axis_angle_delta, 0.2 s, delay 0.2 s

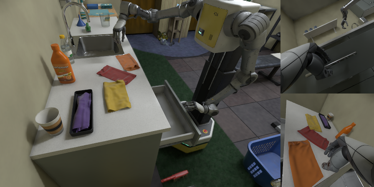R 651 -272 1073, -1 0 -100, 72 69 0, 30, tips 15 28 135, 25 74 136, 6 74 136, -11 74 132. L 251 164 668, 85 -28 -45, -46 1 -89, 30, tips 15 -27 134, 25 -73 135, 6 -73 135, -11 -70 131. Base. Camera 826 815 1505, -23 -72 -66, -96 28 3

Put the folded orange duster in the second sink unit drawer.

right position: 0.0 0.1 -0.1; rotation: 0.01 -0.39 0.92 1.1; gripper: 3.0; thumb: 0.0 -0.1 0.0; index: 0.0 0.0 0.0; middle: 0.0 0.0 0.0; ring: 0.0 0.0 0.0
left position: -0.5 0.3 0.1; gripper: 3.0; thumb: -0.1 0.0 0.1; index: 0.0 0.0 0.0; middle: 0.0 0.0 0.0; ring: 0.0 -0.5 0.0
base: 0.0 0.0 0.0
